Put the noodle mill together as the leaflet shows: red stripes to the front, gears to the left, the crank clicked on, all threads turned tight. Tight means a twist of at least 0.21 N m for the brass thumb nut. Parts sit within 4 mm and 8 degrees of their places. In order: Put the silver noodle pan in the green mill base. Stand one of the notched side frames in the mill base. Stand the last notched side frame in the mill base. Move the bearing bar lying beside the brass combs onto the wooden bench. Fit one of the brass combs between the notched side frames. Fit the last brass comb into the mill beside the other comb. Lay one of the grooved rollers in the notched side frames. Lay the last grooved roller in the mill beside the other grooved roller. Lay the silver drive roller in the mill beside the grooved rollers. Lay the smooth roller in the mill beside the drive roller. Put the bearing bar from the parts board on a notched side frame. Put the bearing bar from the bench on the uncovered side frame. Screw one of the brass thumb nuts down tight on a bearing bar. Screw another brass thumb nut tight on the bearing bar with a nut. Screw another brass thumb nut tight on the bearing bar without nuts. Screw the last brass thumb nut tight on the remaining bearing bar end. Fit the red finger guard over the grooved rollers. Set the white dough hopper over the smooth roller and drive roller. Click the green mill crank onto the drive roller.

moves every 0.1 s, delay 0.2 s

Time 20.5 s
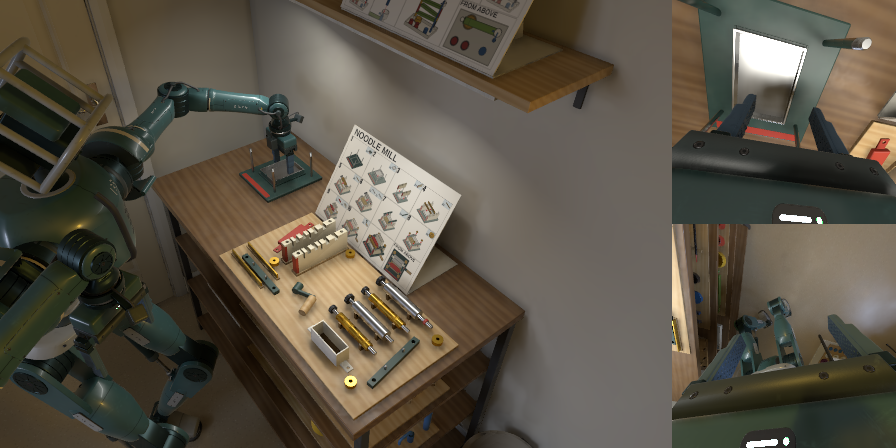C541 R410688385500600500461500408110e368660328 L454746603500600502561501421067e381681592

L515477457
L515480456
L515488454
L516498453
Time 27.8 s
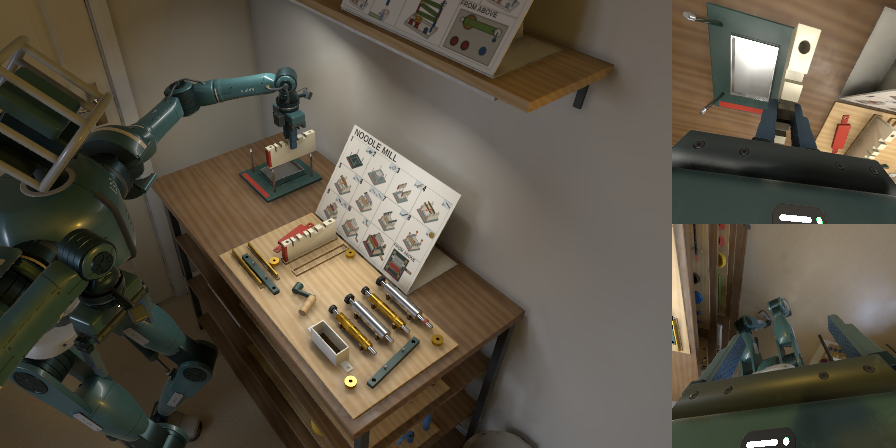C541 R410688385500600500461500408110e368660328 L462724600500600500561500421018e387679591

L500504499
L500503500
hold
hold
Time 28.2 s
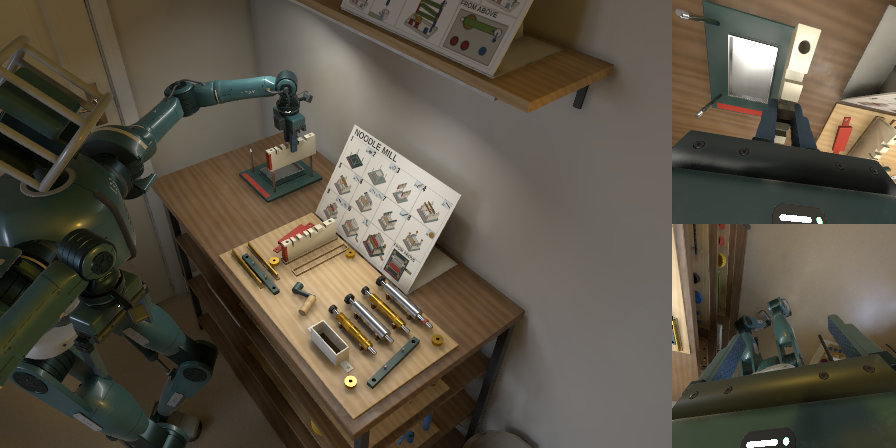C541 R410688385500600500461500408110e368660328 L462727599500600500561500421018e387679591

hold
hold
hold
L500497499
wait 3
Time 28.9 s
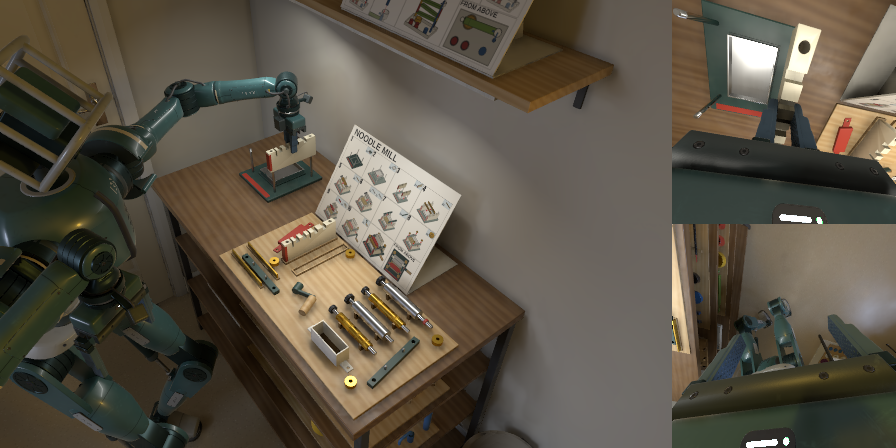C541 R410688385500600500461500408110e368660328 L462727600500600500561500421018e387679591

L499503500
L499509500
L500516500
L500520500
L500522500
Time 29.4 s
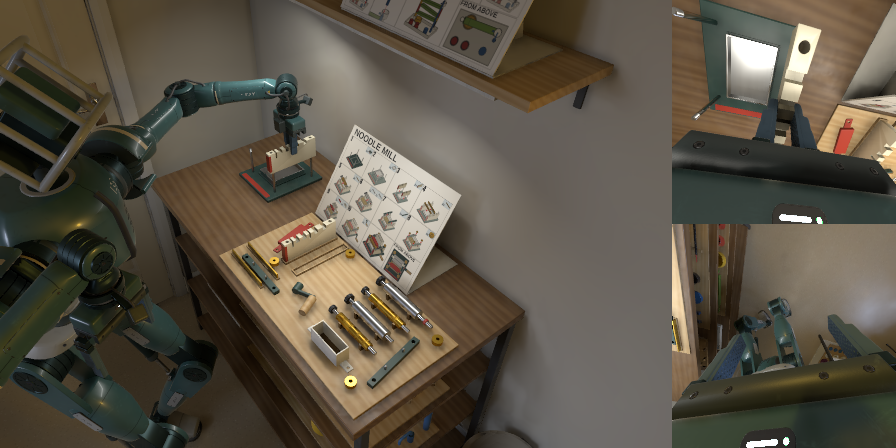C541 R410688385500600500461500408110e368660328 L462730600500600500561500421018e387680591

L499522500
L500521499
L500520499
L500516500
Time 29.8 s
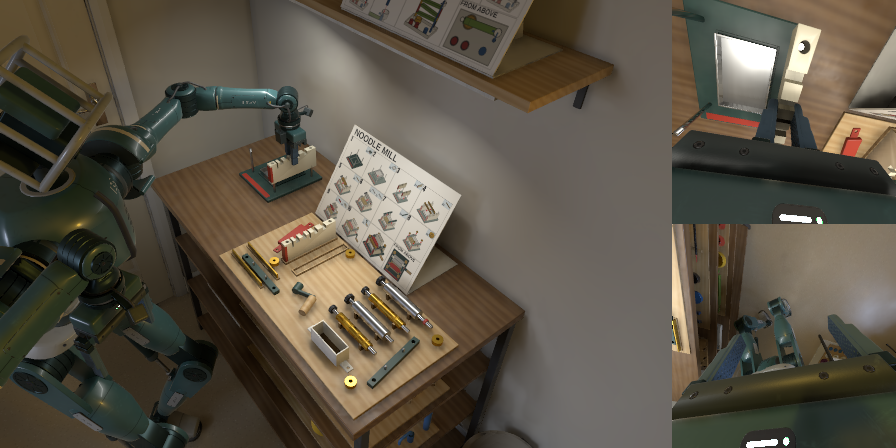C541 R410688385500600500461500408110e368660328 L462740600500600500561500421018e387681591

L500511500
L499505499
L500501499
L500499500
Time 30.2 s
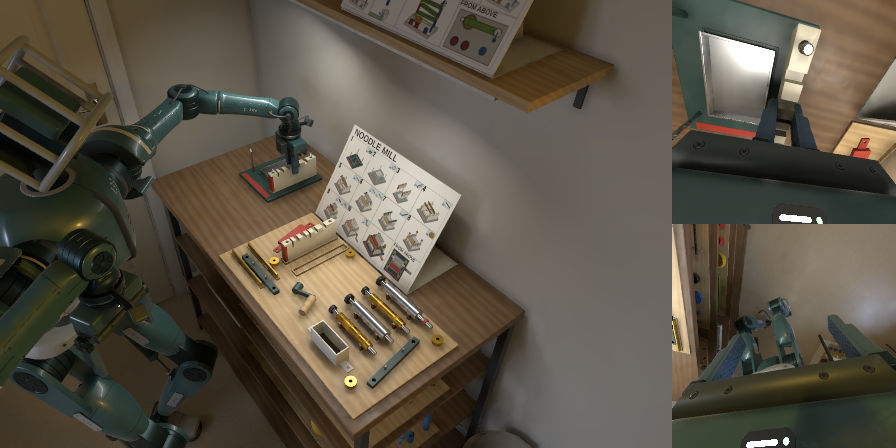C541 R410688385500600500461500408110e368660328 L462748600500600500561500421018e388682590

hold
hold
L500500500500500500518
hold
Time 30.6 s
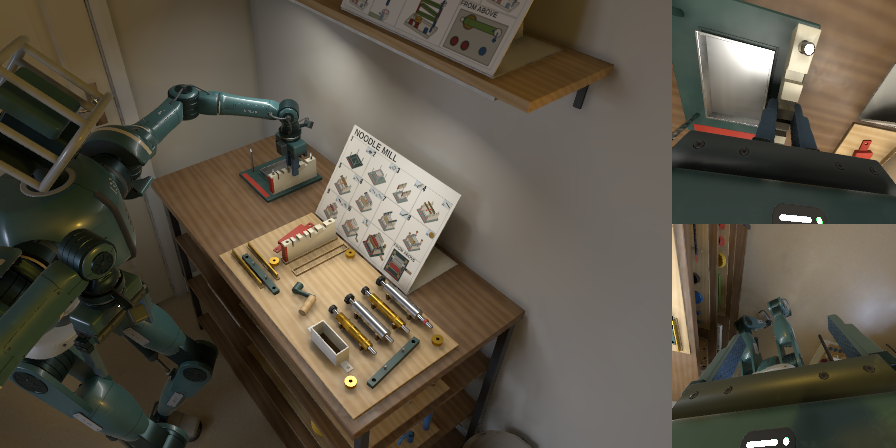C541 R410688385500600500461500408110e368660328 L462749599500600500561500421018e388682590

hold
hold
L499498500
L499495500
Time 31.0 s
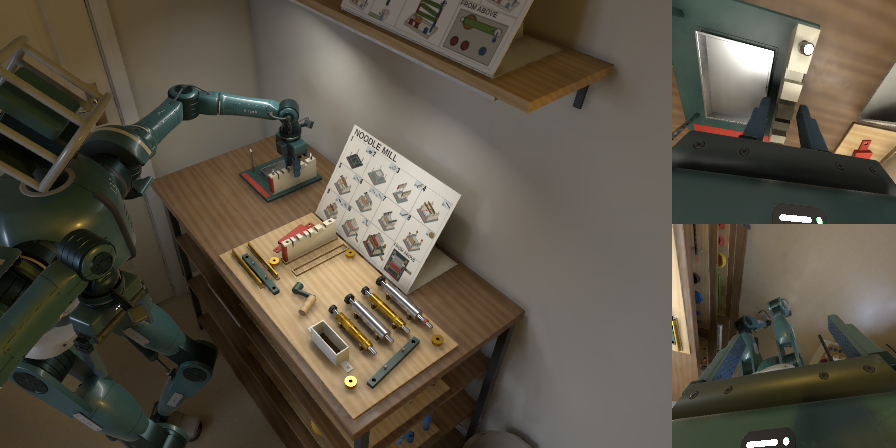C541 R410688385500600500461500408110e368660328 L462749599500600500561500421036e388682590

L500489500
L500482500
L502478493
L504478480
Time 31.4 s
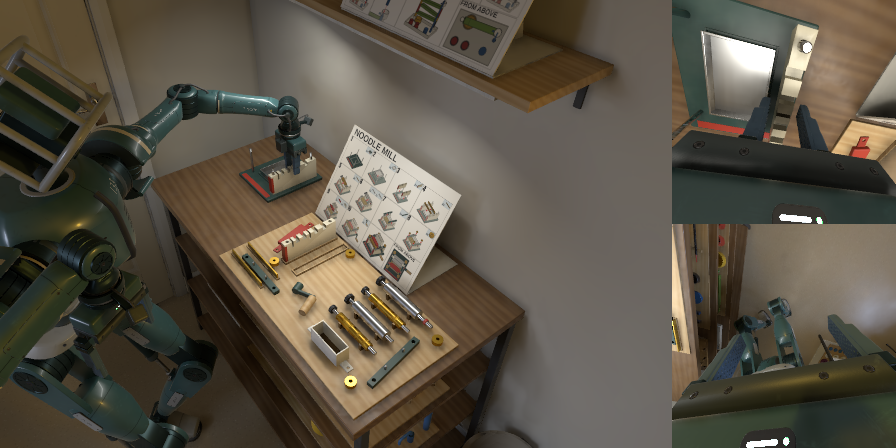C541 R410688385500600500461500408110e368660328 L462745599500600500561500421036e388681591

L507486466
L509498457
L510504453
L510504452
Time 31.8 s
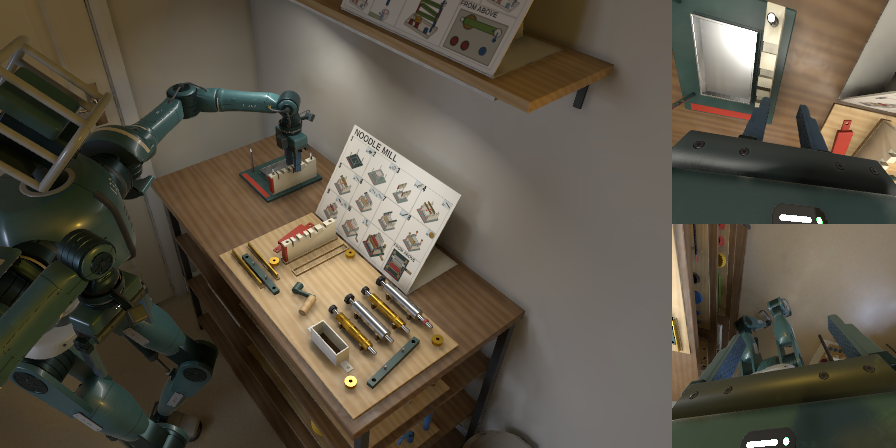C541 R410688385500600500461500408110e368660328 L464738589501600500561500421036e388681590

L510502451
L510501451e521502492
L510501451e523501490
L510501450
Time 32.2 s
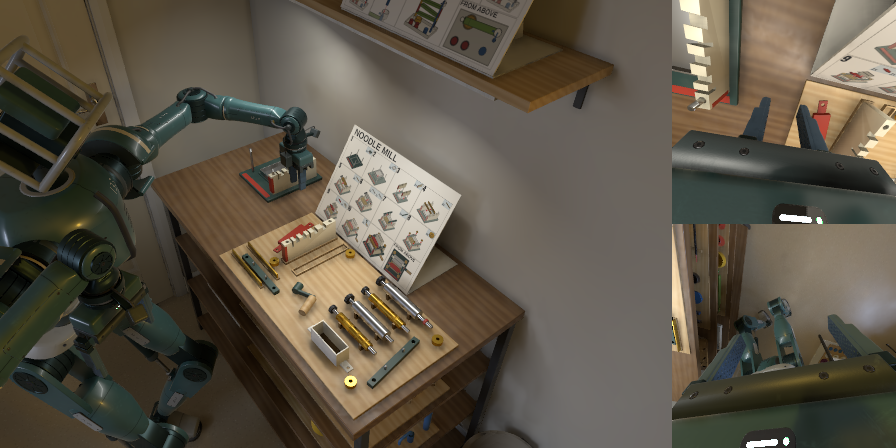C541 R410688385500600500461500408110e368660328 L469739567500600500561500421036e395683588

L510501451
L511501451
L510501451
L510501451
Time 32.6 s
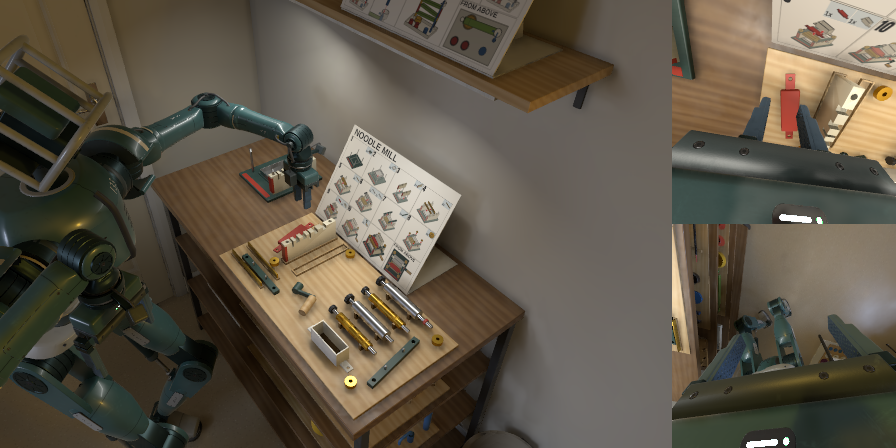C541 R410688385500600500461500408110e368660328 L474740545500600500561500421036e407684583

L509500458
L507500470
L504500484
L501500494
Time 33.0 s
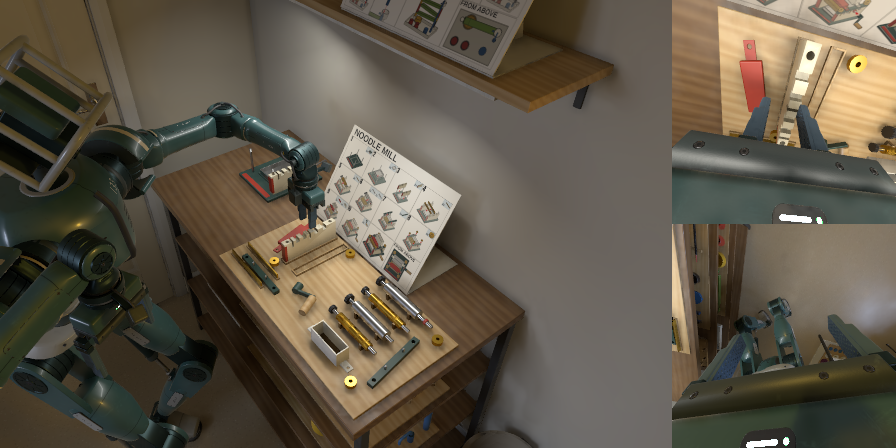C541 R410688385500600500461500408110e368660328 L478740526500600501561500421036e419687574

hold
hold
hold
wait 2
L500501501
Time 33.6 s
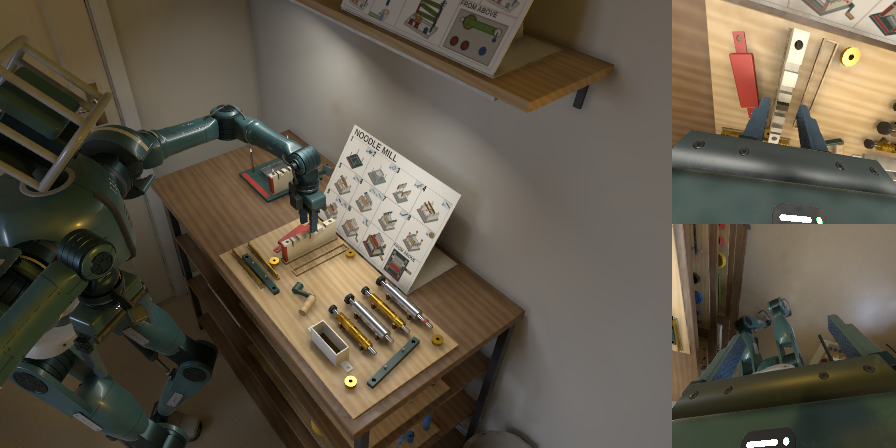C541 R410688385500600500461500408110e368660328 L479740523500600500561500421036e421687571

hold
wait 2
L500504500
L500509500
L500515500
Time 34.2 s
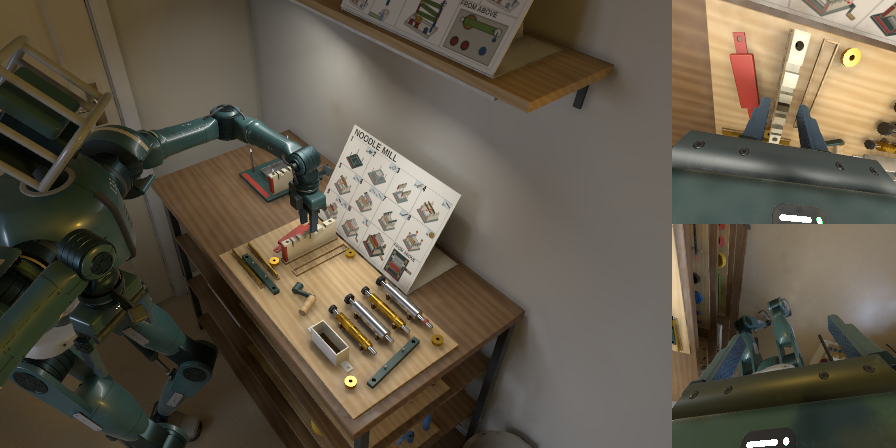C541 R410688385500600500461500408110e368660328 L479740523500600500561500421036e421687572

L500518499
L500517500e501501499
L500513500
L500507500
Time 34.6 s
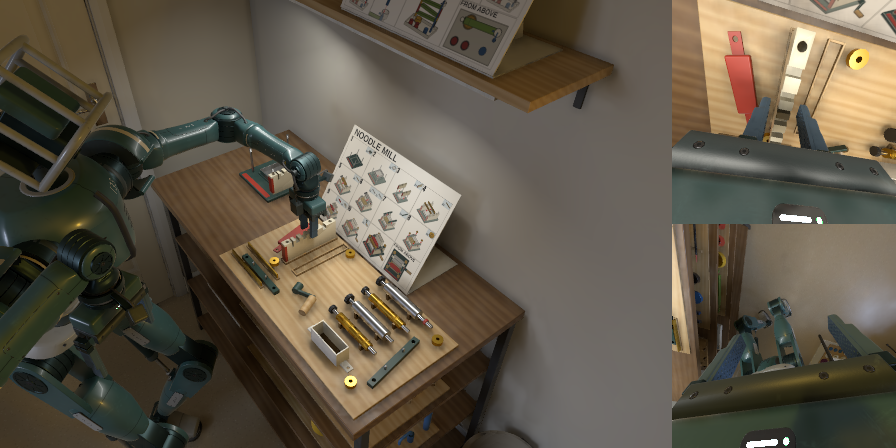C541 R410688385500600500461500408110e368660328 L479746523500600500561500421036e421689571

L500504500
L500502500
hold
hold
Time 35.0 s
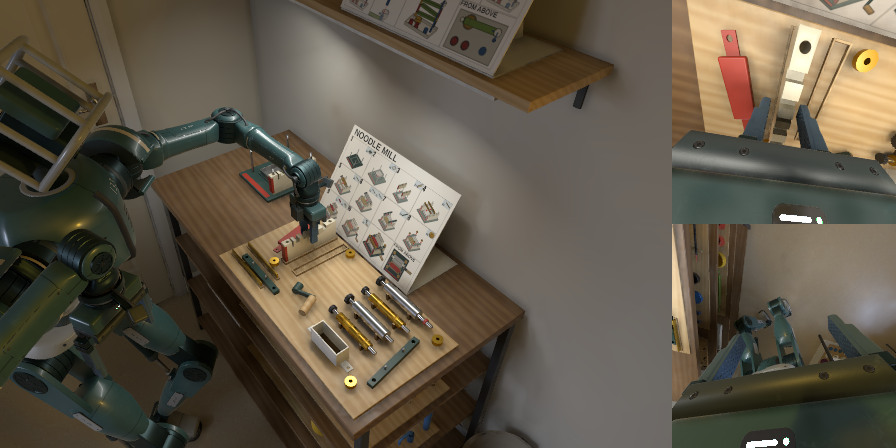C541 R410688385500600500461500408110e368660328 L479750523500600500561500421036e421689571

hold
L500500500500500500464
hold
hold
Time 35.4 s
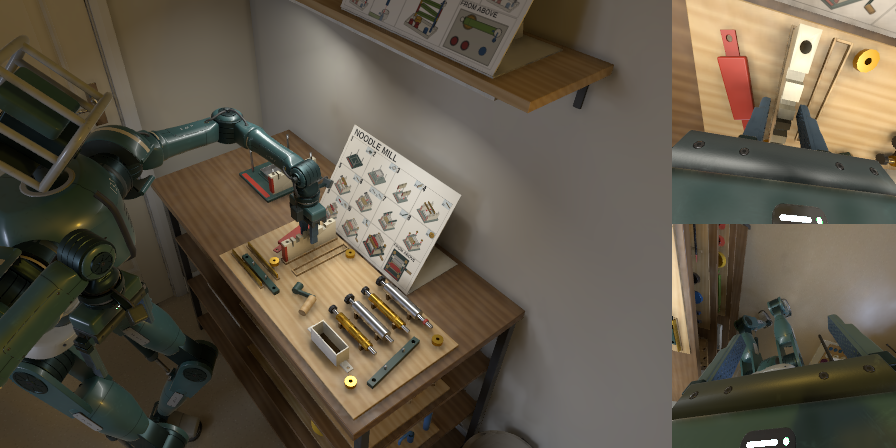C541 R410688385500600500461500408110e368660328 L479750523500600500561500421034e421689571

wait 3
L500498500
L500496500
L500489500
L500479500
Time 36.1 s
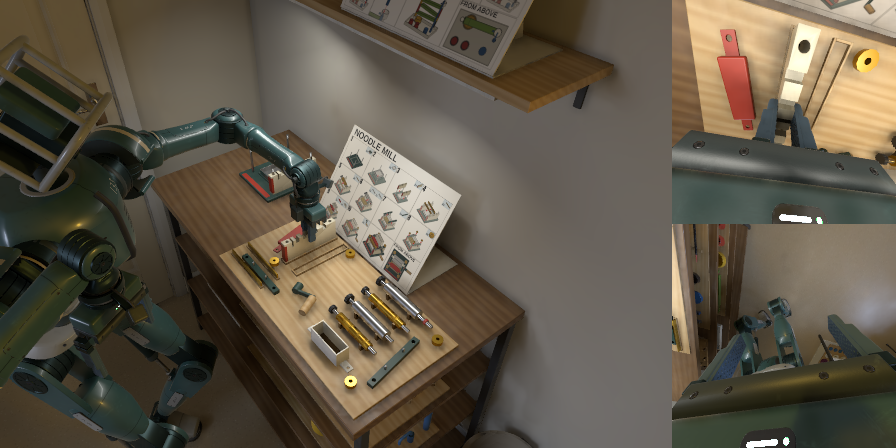C541 R410688385500600500461500408110e368660328 L479750523500600500561500421018e421689571

L497473509
L492470524
L488473537
L484480543
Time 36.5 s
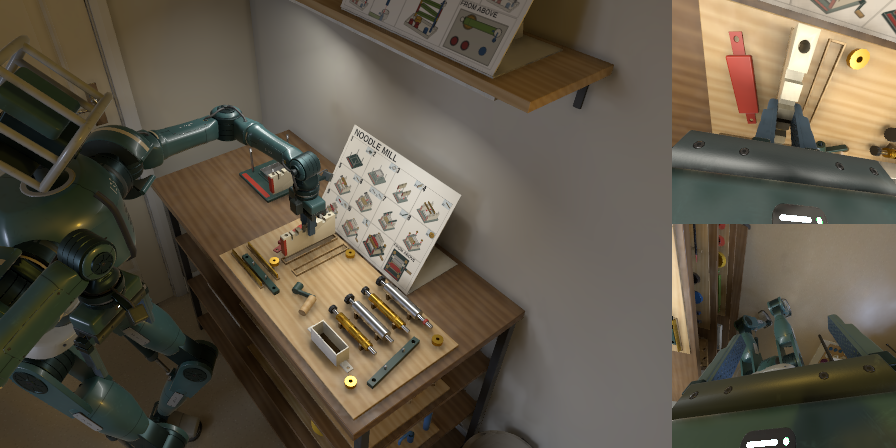C541 R410688385500600500461500408110e368660328 L478742526500600500561500421018e418686575

L483485546
L484486546
L484486547
L483485546
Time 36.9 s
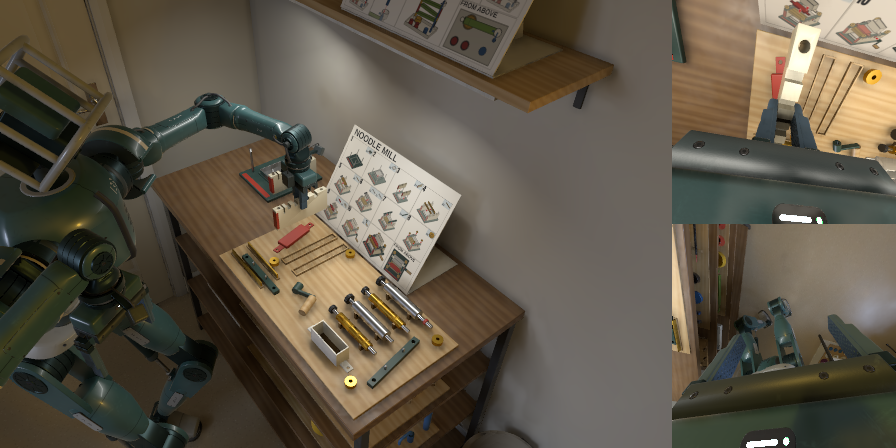C541 R410688385500600500461500408110e368660328 L472734543500600500561500421018e407683582

L483486546
L484486546
L484486547
L483486547
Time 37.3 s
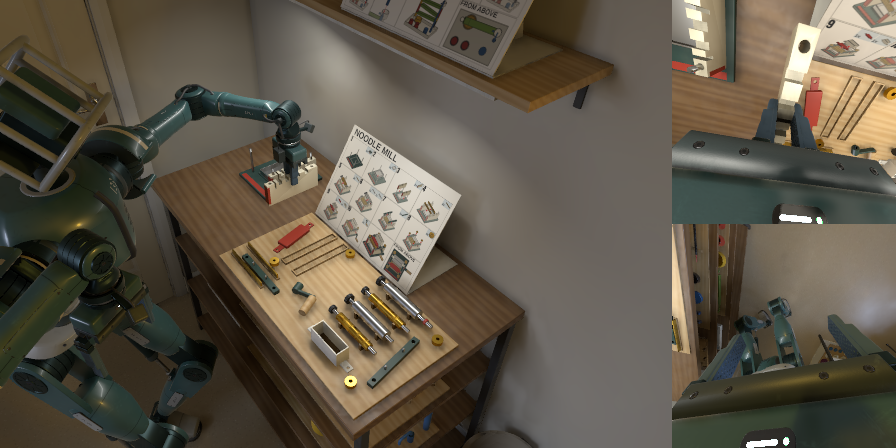C541 R410688385500600500461500408110e368660328 L464729563500600500561500421018e393681589

L483488547
L483490547
L483492547
L484493547
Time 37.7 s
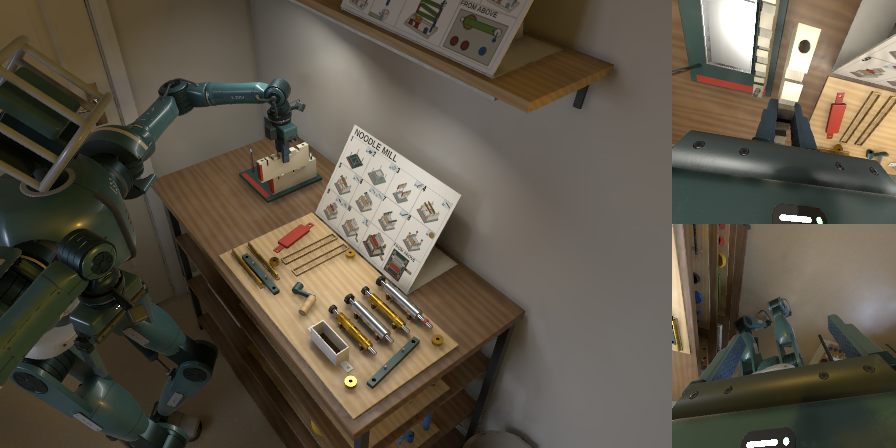C541 R410688385500600500461500408110e368660328 L455723587500600500561500421018e380678592

L484494547
L483494547
L483495548
L483496548
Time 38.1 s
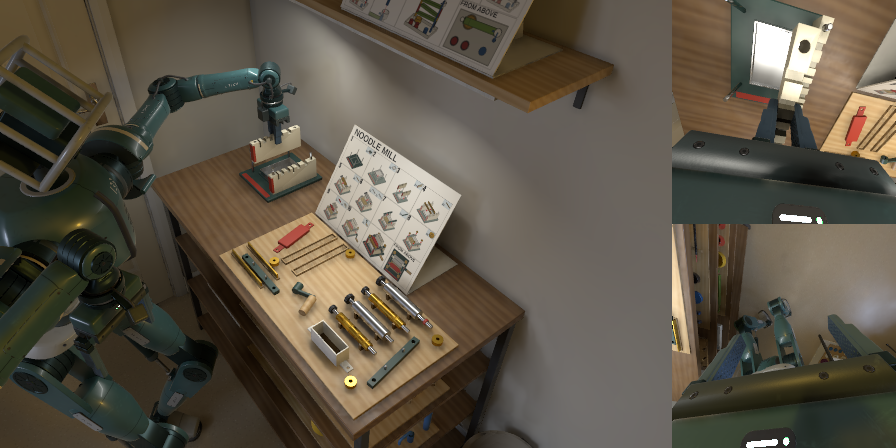C541 R410688385500600500461500408110e368660328 L448721608500600500561500421018e374677593

L486500538
L492507522e501503501
L497508509e500504501
L500503502
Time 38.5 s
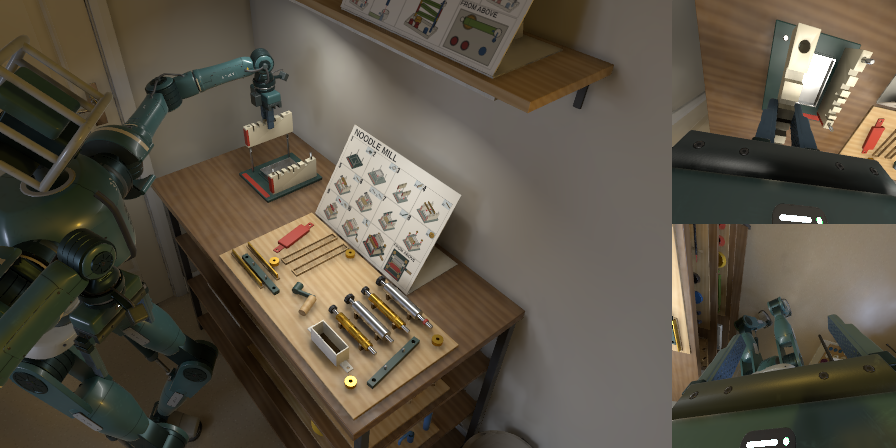C541 R410688385500600500461500408110e368660328 L441721625500600499561499421018e374677593

L500499499
hold
hold
hold
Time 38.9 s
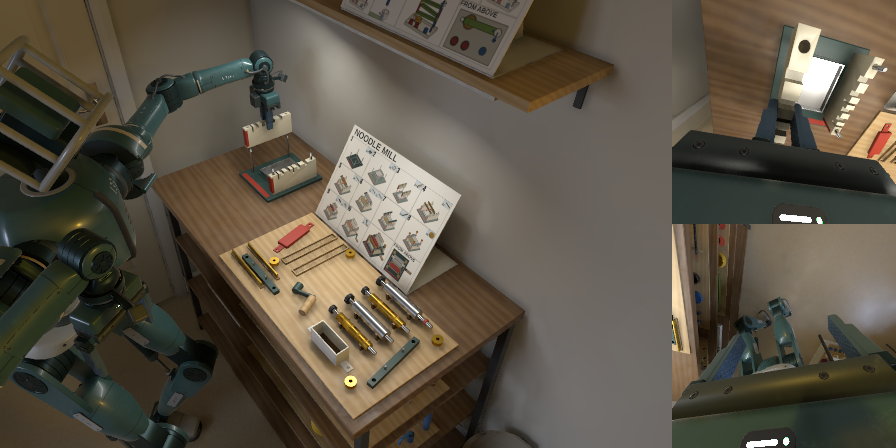C541 R410688385500600500461500408110e368660328 L440723628500600500561500421018e374678593

hold
L500498499
hold
L500497499
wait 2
L500499499
L500501499
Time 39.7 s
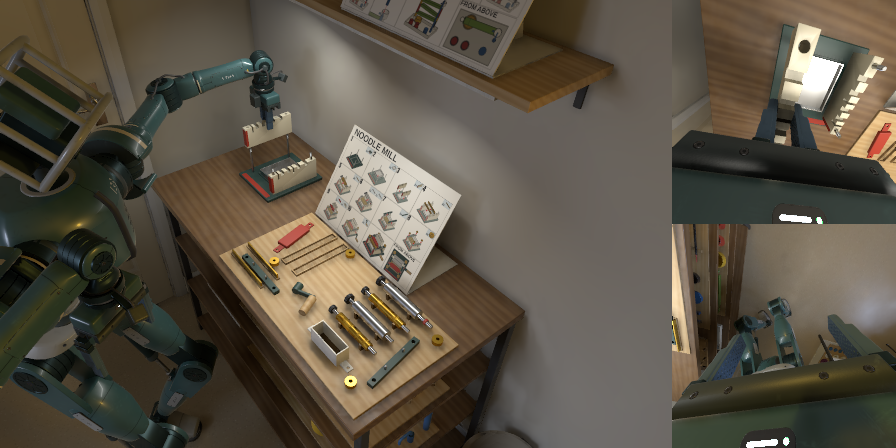C541 R410688385500600500461500408110e368660328 L440723627500600500561500421018e374678593

L500503500
L500503500
L500503499
L500504499
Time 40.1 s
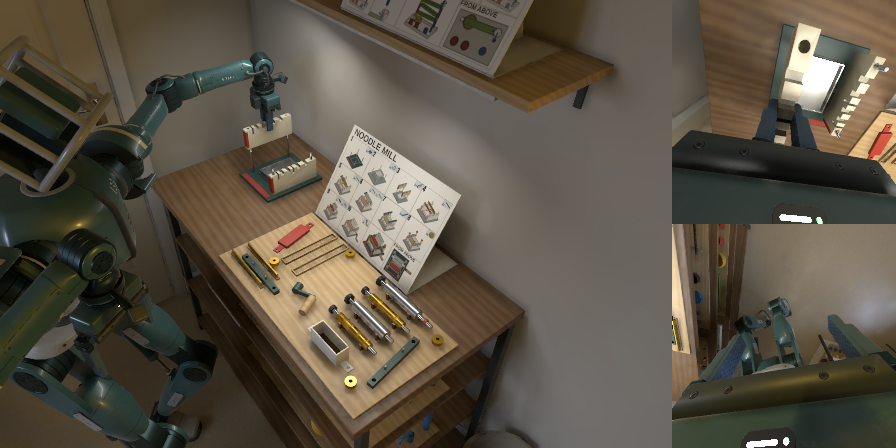C541 R410688385500600500461500408110e368660328 L440725627500600500561500421018e374678593

L499504499
L500502499
L500499500
L500498500
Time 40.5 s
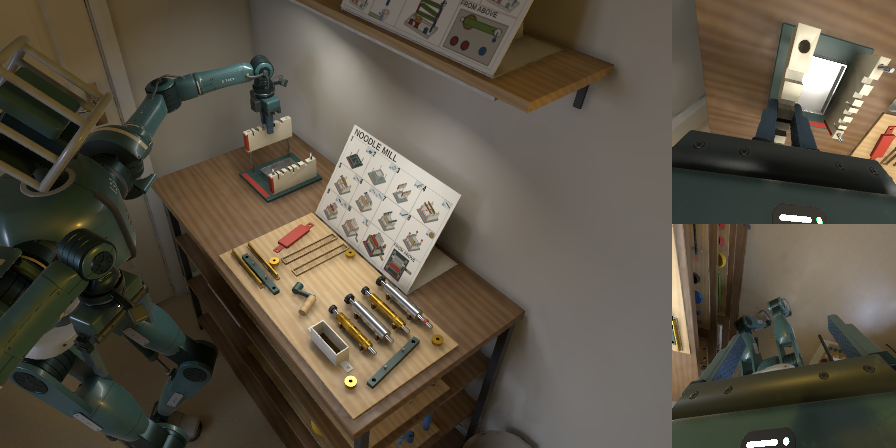C541 R410688385500600500461500408110e368660328 L440727627500600500561500421018e374678593

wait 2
L500503500
L500509500
L499515499
L499520499
